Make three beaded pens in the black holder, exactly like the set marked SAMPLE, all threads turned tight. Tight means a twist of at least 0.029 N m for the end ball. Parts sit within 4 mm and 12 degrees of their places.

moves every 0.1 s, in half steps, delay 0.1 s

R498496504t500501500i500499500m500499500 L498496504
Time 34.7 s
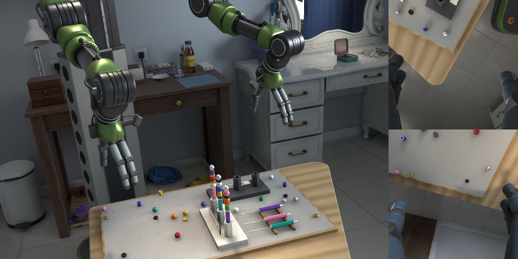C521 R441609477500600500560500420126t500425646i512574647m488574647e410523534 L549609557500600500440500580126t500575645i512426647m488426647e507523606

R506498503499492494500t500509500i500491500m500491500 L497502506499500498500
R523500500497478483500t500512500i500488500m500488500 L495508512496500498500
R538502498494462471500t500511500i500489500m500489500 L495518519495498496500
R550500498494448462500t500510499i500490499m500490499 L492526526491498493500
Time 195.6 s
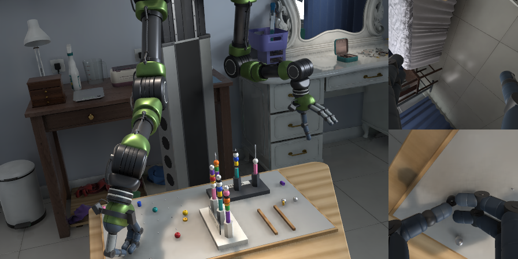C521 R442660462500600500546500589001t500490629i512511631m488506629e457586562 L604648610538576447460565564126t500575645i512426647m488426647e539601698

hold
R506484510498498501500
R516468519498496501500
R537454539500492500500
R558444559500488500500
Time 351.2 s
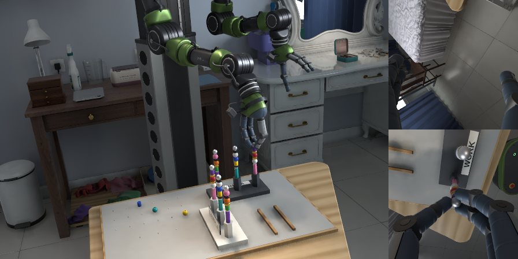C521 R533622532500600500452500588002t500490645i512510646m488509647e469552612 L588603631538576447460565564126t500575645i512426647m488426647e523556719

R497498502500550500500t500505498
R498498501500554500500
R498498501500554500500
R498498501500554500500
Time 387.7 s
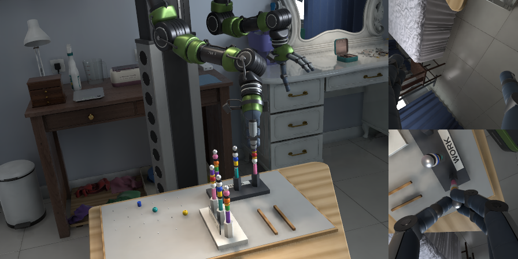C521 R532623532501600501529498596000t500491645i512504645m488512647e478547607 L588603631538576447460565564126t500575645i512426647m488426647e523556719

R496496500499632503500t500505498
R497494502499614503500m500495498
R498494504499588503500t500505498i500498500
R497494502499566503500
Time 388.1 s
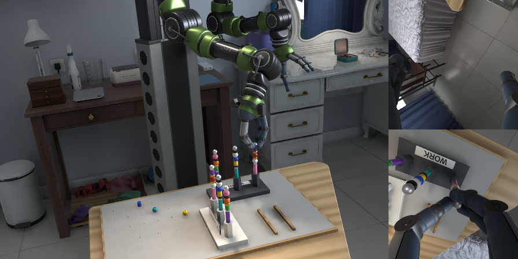C521 R532623532501600500583499556000t500492645i512504645m488511647e488538598 L588603631538576447460565564126t500575645i512426647m488426647e523556719

R497494502501540502500
R497496502501522502500t500503499i500500499m500496499
hold
hold
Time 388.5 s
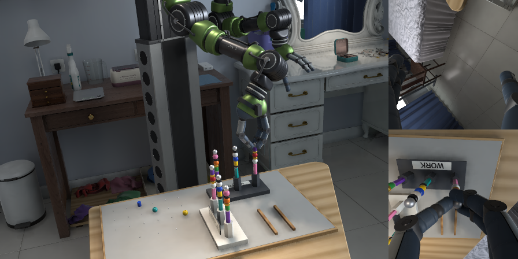C521 R532623532500600500593500536000t500492645i512504645m488512647e491535594 L588603631538576447460565564126t500575645i512426647m488426647e523556720

hold
hold
hold
Ri500499500
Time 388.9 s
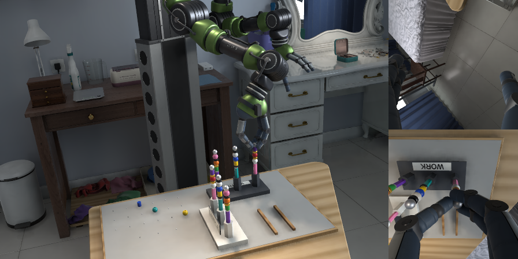C521 R532623532500600500594500535000t500492645i512504645m488512647e491534594 L588603632538576447460565564126t500575645i512426647m488426647e523556720

Rt500501500i500502501m500498499
Rt500495500i500508501m500502499
Rt500490500i500513501m500505499
Rt500490500i500513501m500505499
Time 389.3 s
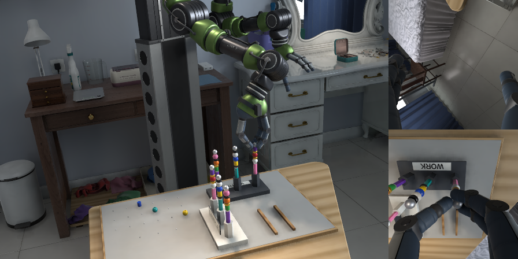C521 R532623532500600500594500535003t500490645i512506645m488513647e491534594 L588603632538576447460565564126t500575645i512426647m488426647e523556720

Ri500512501m500505500
Ri500505501m500502501
Ri500501500m500501500
Ri500499500
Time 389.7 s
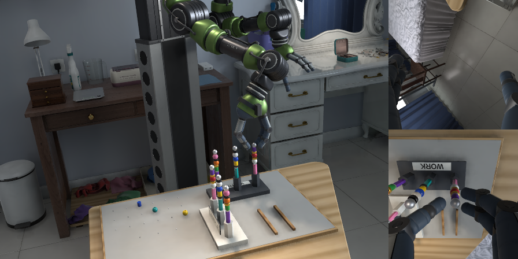C521 R532623532500600500594500535020t500481645i512518646m488518646e491534594 L588603632538576447460565564126t500575645i512426647m488426647e523556720

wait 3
R498498501499496498500
R499496503499478498500
R501496502499454498500
R501496502499424498500
R500496500497400499500
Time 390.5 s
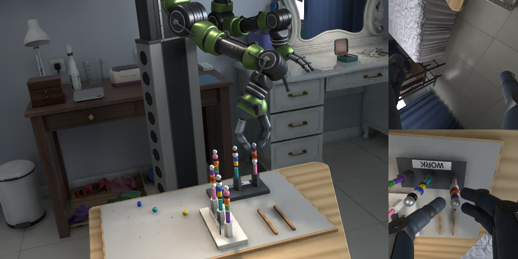C521 R532622532500600500588499547020t500481645i512518646m488518646e488538598 L588603631538576447460565564126t500575645i512426647m488426647e523556720

R498498501497386499500
R498498501498380501500
R498498501498390501500
R500498500497408499500
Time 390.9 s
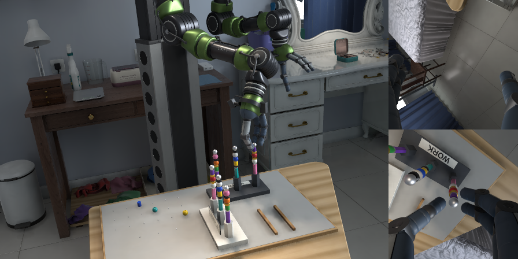C521 R533622532500600501547499588020t500481645i512518646m488518646e479547606 L588603632538576447460565564126t500575645i512426647m488426647e523556719

R499498498497438499500
R499498498497466499500
hold
hold
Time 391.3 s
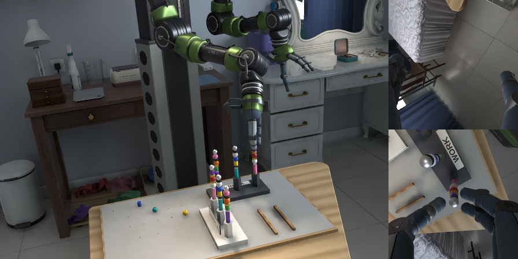C521 R533622532500600500516500599020t500481645i512518646m488518646e475549609 L588603632538576447460565564126t500575645i512426647m488426647e523556719

hold
hold
Rt500504500i500496500m500497500
Rm500496500
Rt500504500i500496500
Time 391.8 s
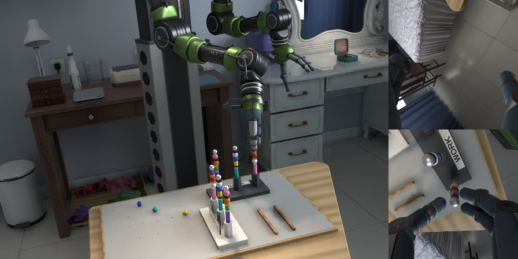C521 R533622532500600500515500599015t500484645i512515646m488516646e475549609 L588603632538576447460565564126t500575645i512426647m488426647e523556719

Rt500504500i500496500m500496500
Rt500504500i500496500m500496500
Rt500504500i500496500m500496500
Rt500504500i500495500m500496500
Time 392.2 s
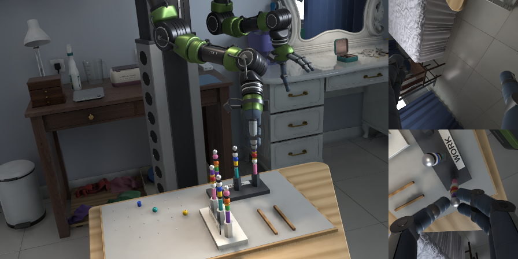C521 R533622532500600500515500599007t500487645i512512646m488512646e475549609 L588603632538576447460565564126t500575645i512426647m488426647e523556719

Rt500505500i500495500m500496500
Rt500499500i500495500m500498500
Rt500501500i500499500m500499500
Rt500505498i500497498m500497499
Rt500508497i500496498m500496498
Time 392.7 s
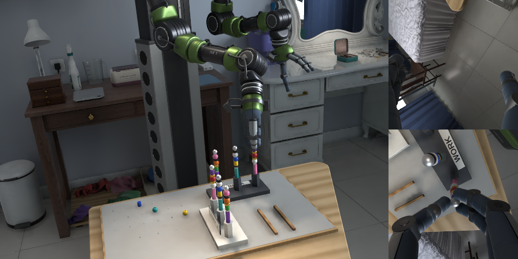C521 R533622532500600500515500599004t500489646i512509647m488510647e475549609 L588603632538576447460565564126t500575645i512426647m488426647e523556719

R499498503500502500500t500506497i500496498
R498498504500520500500t500506498i500495498
R498498504500538500500t500505498
R497498502500554500500
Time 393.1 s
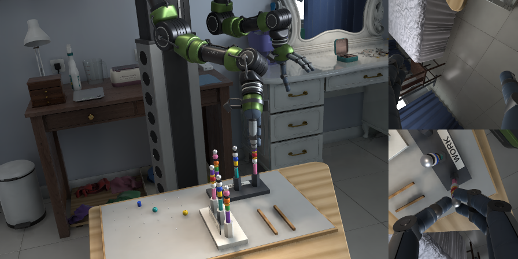C521 R533622532500600500522500598002t500490645i512509647m488510646e476549609 L588603632538576447460565564126t500575645i512426647m488426647e523556719

R497498502500558500500m500495498
R497498502500546500500
hold
hold
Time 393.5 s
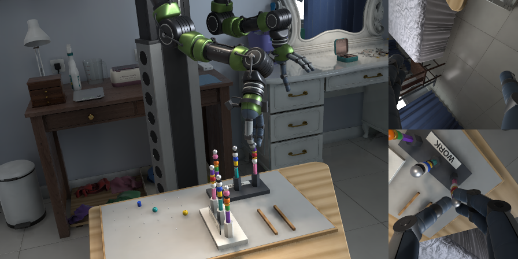C521 R532622532500600500546500589002t500490645i512508647m488510646e479546606 L588603631538576447460565564126t500575645i512426647m488426647e523556719

hold
hold
hold
R498498501500524500500t500506497
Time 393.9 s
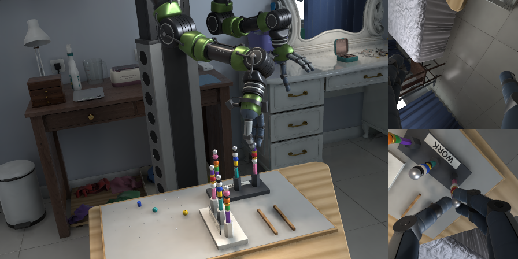C521 R532622532500600500548500588002t500490645i512508647m488510646e480546606 L588603632538576447460565564126t500575645i512426647m488426647e523556719

R497498502500542500500
R497498502500542500500
R498498504500528500500t500507498i500495498
R499498503
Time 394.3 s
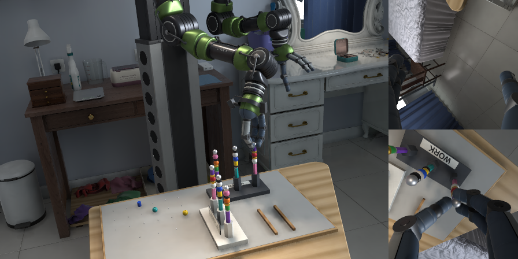C521 R532622532500600500562500579001t500490645i512508646m488510646e482544604 L588603631538576447460565564126t500575645i512426647m488426647e523556719

Rt500505498i500496498
Ri500497499m500496499
Rt500505498
hold
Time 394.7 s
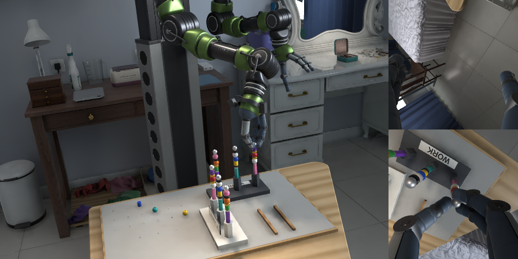C521 R532622532500600500565500576001t500490645i512507646m488510647e483544603 L588603631538576447460565564126t500575645i512426647m488426647e523556720

R498498501500504500500
R498498501500524500500
R498498504500542500500
R498498504500542500500
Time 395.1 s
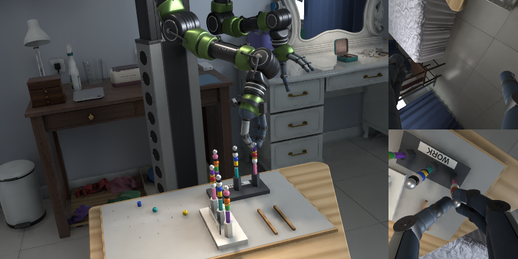C521 R532622532500600500571500570001t500490645i512507646m488510647e484542602 L588603632538576447460565564126t500575645i512426647m488426647e523556719

hold
hold
hold
hold
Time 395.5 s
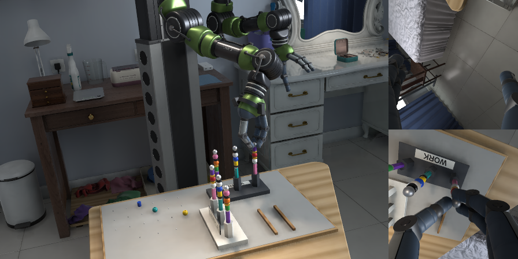C521 R532622532500600500579500561001t500491645i512506646m488510647e486541600 L588603631538576447460565564126t500575645i512426647m488426647e523556719

hold
hold
R499498503500524500500
R499498503500542500500
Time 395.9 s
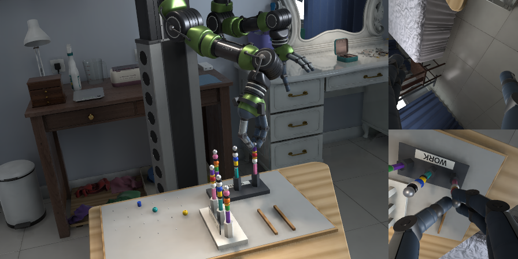C521 R532622532500600500580500560001t500491645i512506646m488510647e486540600 L588603632538576447460565564126t500575645i512426647m488426647e523556720

R498498501500544500500
hold
hold
hold
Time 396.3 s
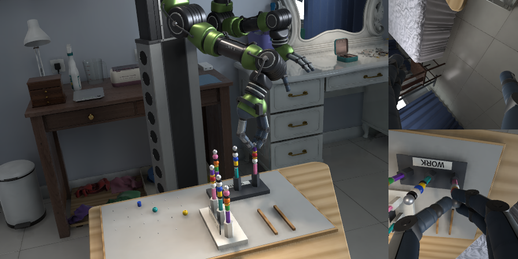C521 R532622532500600500590500544000t500491645i512506646m488510647e489537597 L588603631538576447460565564126t500575645i512426647m488426647e523556719

hold
hold
hold
hold
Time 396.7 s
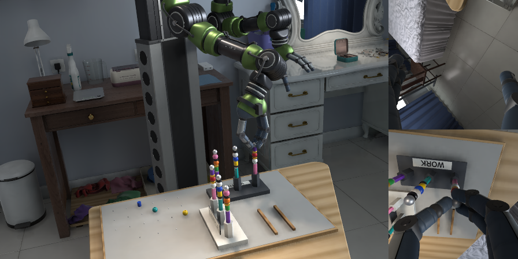C521 R532622532500600500590500543000t500491645i512506646m488510647e489537597 L588603632538576447460565564126t500575645i512426647m488426647e523556720

hold
hold
hold
hold
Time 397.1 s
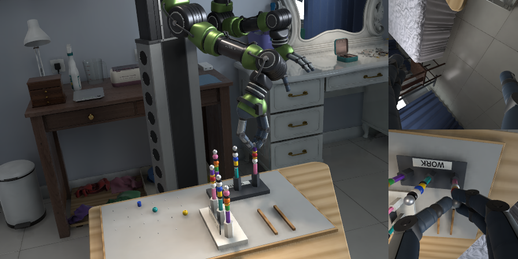C521 R532622532500600500590500543000t500491645i512506646m488510647e489537597 L588603632538576447460565564126t500575645i512426647m488426647e523556720

hold
hold
hold
hold
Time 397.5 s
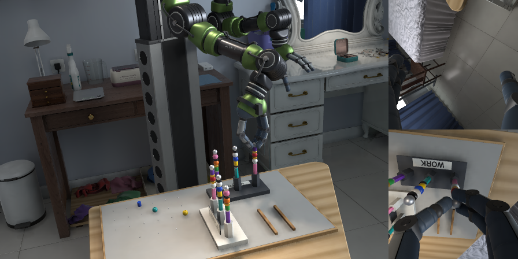C521 R532622532500600500590500543000t500491645i512506646m488510647e489537597 L588603631538576447460565564126t500575645i512426647m488426647e523556719

hold
hold
hold
hold
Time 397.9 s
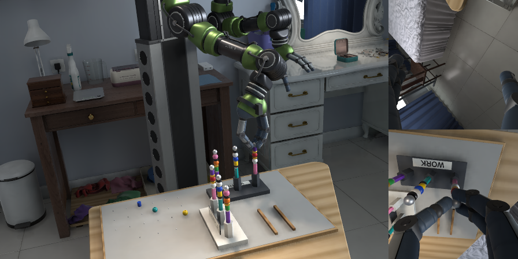C521 R532622532500600500590500543000t500491645i512507646m488510647e489537597 L588603631538576447460565564126t500575645i512426647m488426647e523556719

Rt500504498i500499499m500497498
Rt500499499i500503500m500501499
Rt500493500i500508500m500506499
Rt500491501i500510501m500507500
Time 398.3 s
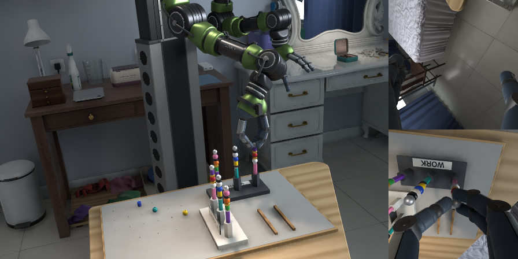C521 R532622532500600500590500543004t500489645i512509646m488511646e489537597 L588603631538576447460565564126t500575645i512426647m488426647e523556719

Rt500492501i500510501m500507501
hold
Ri500502500m500502500
hold
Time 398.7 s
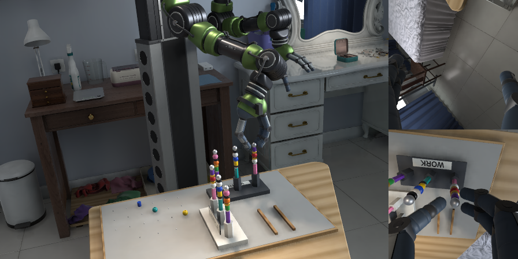C521 R532622532500600500590500543020t500481646i512518647m488518646e489537597 L588603632538576447460565564126t500575645i512426647m488426647e523556720

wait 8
R497482502502494499500t500498500i500502500m500502500
R493468500502484499500
R487464498505464497500
R484468496508444498500
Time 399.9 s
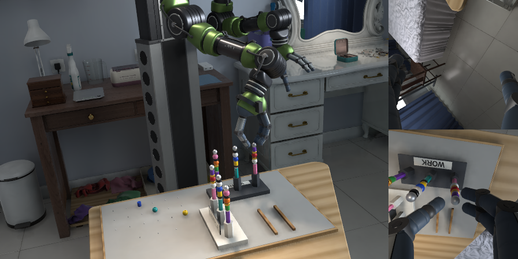C521 R532619532501600501587499549023t500479646i512519647m488520646e487539598 L588603631538576447460565564126t500575645i512426647m488426647e523556719

R478476494511428496500
R475480494511420496500
R472484491513416495500
R471486490511414496500
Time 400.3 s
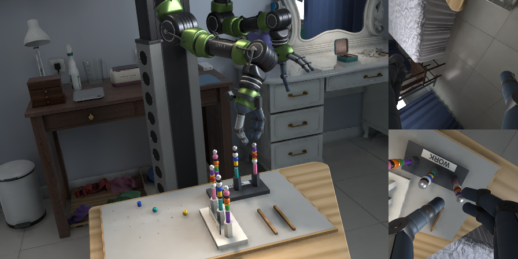C521 R528616531501600508561493579023t500479646i512520647m488520646e480545603 L588603632538576447460565564126t500575645i512426647m488426647e523556719

R467488487513414495500
R463490489511414496500
R462492487512414493500
R465494488510414494500
